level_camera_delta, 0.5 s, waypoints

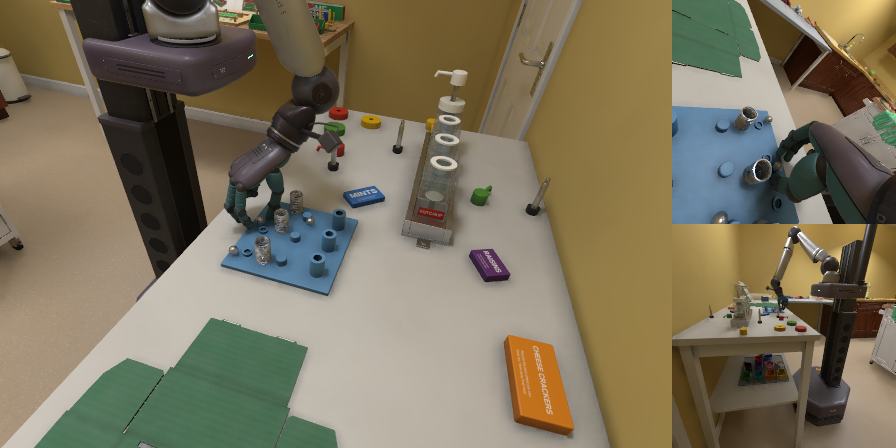R -110 405 508, 0 100 0, -86 0 -51, 25, tips 15 27 124, 23 67 125, 6 67 125, -10 40 66, -21 39 60. Base. Camera 1289, 4 63 78, 100 -7 0

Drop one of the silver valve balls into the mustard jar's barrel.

R500501500500500500489t500505500i500495500m500495500r500500500l500500500 B500500500
